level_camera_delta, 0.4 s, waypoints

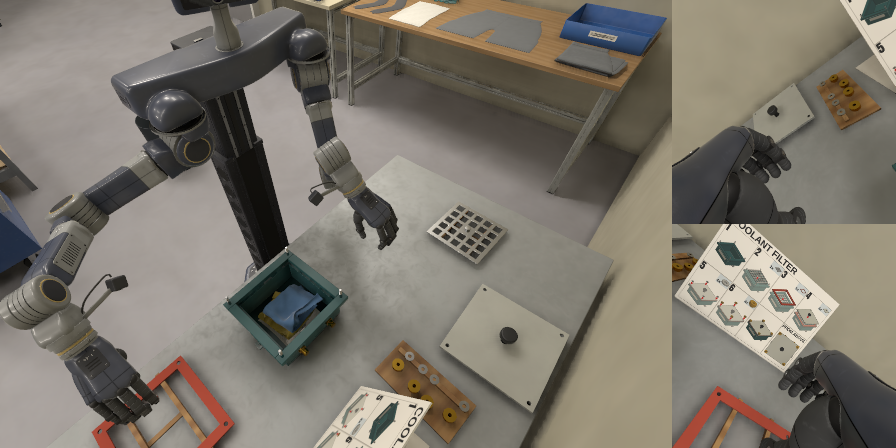R -399 676 187, 6 100 -6, 73 -9 -68, 55, tips 15 12 124, 21 82 125, 4 82 125, -13 82 121, -28 84 109. L 55 707 545, 5 100 -5, -78 7 62, 41, tips 15 -19 124, 21 -75 125, 4 -75 125, -13 -76 121, -27 -78 109. Base. Camera 916, -4 76 65, 100 5 0

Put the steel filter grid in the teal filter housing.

R500500500500500500499t500500500i500500500m500500500r500500500l500500500 L635506568502491502501t500500500m500500500r500500500l500500500 B500500500
